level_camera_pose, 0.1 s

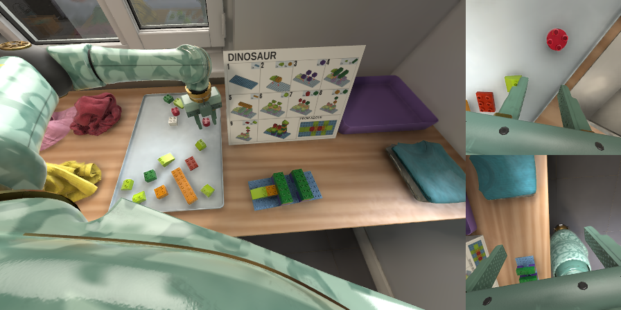R 558 151 72, 0 100 0, 24 0 -97, 110. L -92 430 369, 2 100 -1, 92 -1 39, 43. Base. Camera 507, 0 87 49, 100 0 0
R639538268500600500524500403110 L477607342502600499592499539043 B500500500

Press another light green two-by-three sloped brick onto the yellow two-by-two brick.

R640538268 L467608352501600500585499553043
